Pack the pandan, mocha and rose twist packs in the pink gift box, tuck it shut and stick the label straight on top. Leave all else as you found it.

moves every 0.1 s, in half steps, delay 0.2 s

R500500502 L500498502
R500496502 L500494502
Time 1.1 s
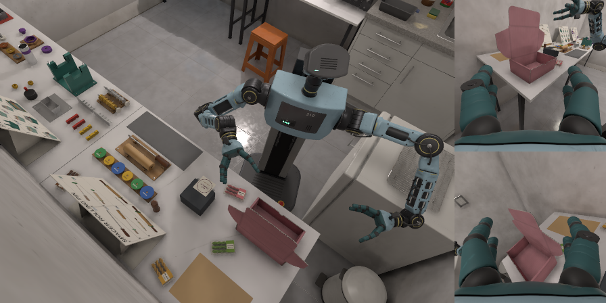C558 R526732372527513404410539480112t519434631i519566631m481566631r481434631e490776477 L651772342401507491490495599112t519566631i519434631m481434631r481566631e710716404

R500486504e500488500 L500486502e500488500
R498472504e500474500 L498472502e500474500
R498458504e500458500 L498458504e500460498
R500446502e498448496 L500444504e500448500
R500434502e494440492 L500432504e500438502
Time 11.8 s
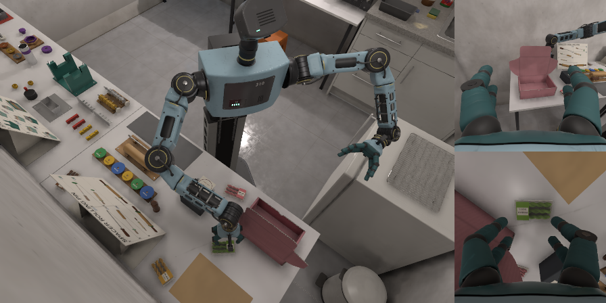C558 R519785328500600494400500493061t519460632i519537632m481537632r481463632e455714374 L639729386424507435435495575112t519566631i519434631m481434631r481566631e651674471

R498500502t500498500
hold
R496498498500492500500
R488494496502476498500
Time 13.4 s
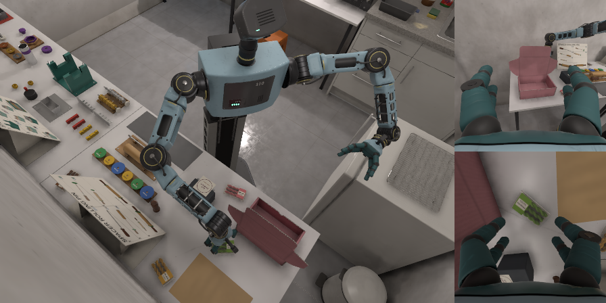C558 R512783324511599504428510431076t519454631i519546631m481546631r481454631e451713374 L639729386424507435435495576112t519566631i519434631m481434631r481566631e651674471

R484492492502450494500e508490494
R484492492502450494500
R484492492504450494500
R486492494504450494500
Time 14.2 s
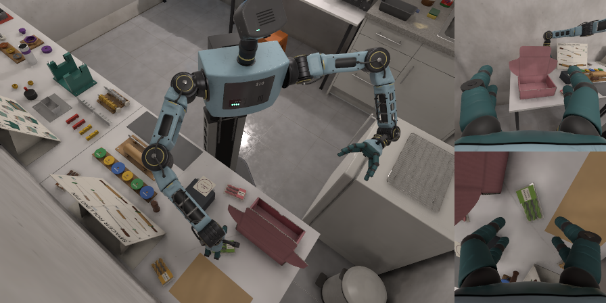C558 R508780321512598514478516404076t519454631i519546631m481546631r481454631e453711373 L639729386424507435435495575112t519566631i519434631m481434631r481566631e651674471

R492492496502450496500
R492492496502450496500
R494494496502450496500
R494494496502450496500
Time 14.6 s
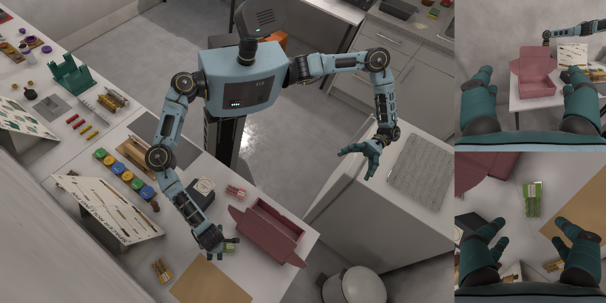C558 R507779320510598519506518402076t519454631i519546631m481546631r481454631e456711372 L639729386424507435435495575112t519566631i519434631m481434631r481566631e651674471

R494494496502450496500
R496494498502450496500
R496494498502450496500
R498494498502450496500
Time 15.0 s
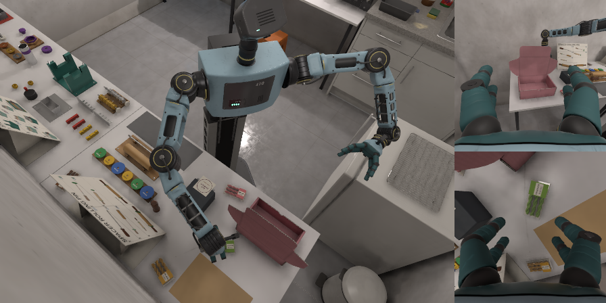C558 R506778320507597522530519407076t519454631i519546631m481546631r481454631e460710371 L639729386424507435435495575112t519566631i519434631m481434631r481566631e651674471

R498494498502450498500
R500496500502450498500
R500496500502450498500
R500496500502450498500
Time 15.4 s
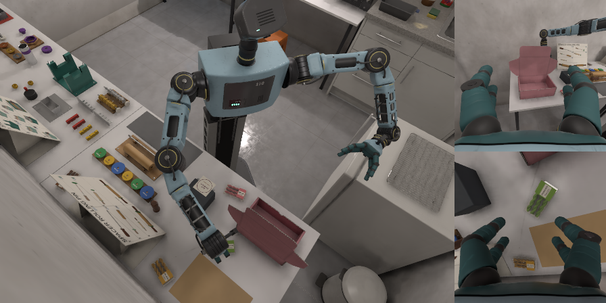C558 R506777319501597524559519421076t519454631i519546631m481546631r481454631e465709370 L639729386424507435435495575112t519566631i519434631m481434631r481566631e651674471

R500496500502450498500
R502496500502450498500e532488495
R502498502502450498500
R504498502502450498500
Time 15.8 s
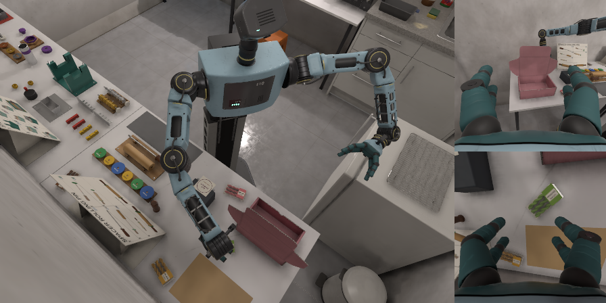C558 R506777318495597525579519441076t519454631i519546631m481546631r481454631e469708369 L639729386424507435435495575112t519566631i519434631m481434631r481566631e651674471

R504498502504450498500
R504498502504450498500
R506498502502450498500
R506500504502450498500
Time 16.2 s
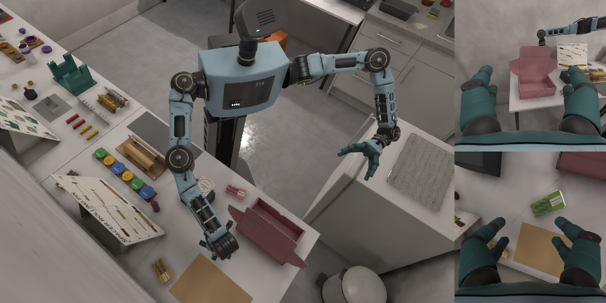C558 R507777318489596525592519466076t519454631i519546631m481546631r481454631e473707369 L639729386424507435435495575112t519566631i519434631m481434631r481566631e651674471

R506500504502450498500
R506500504504450498500
R508500504504450498500
R508500506504450498500
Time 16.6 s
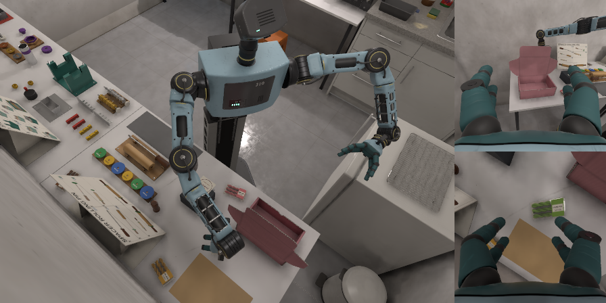C558 R508777318484596522598518494076t519454631i519546631m481546631r481454631e476707369 L639729386424507435435495575112t519566631i519434631m481434631r481566631e651674471

R508502506504450498500
R508502506504450498500
R508504506504450498500
R508504506504450498500
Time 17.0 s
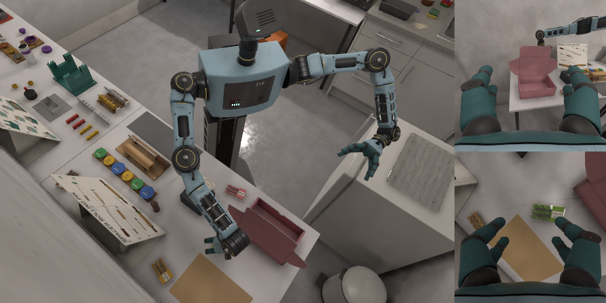C558 R510777319479596519596517522076t519454631i519546631m481546631r481454631e478707369 L639729386424507435435495576112t519566631i519434631m481434631r481566631e651674471

R508504508504450498500
R508504508504450498500
R508504508504450500500e504494500
R508506508504450500500
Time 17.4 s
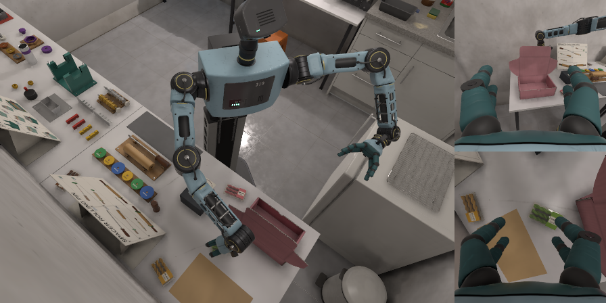C558 R512778319474595515586515549076t519454631i519546631m481546631r481454631e478707369 L639729386424507435435495576112t519566631i519434631m481434631r481566631e651674471

R508506508506450498500
R508506508506450498500
R508506508506450498500
R506508508506452498500
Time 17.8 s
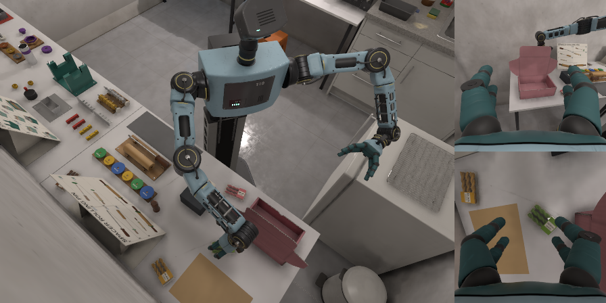C558 R513779320471595510568513572076t519454631i519546631m481546631r481454631e478707369 L639729386424507435435495576112t519566631i519434631m481434631r481566631e651674471

R506508508506452498500
R506510508508450498500
R506510508508450498500
R504510510508450498500
